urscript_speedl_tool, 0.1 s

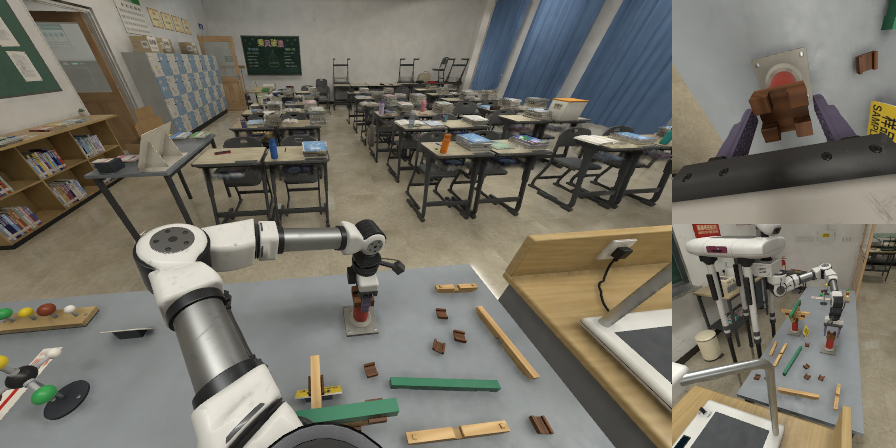R 76 553 400, 1 100 1, 10 1 -99, 70. Base. Camera 682, 0 59 81, 100 0 0

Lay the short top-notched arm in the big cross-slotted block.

speedl(in_tool([0.022, 0.002, -0.149, 0.00, 0.00, 0.00]), a=5)
rq_move(163)
set_base([0.000, 0.000, 0.00])
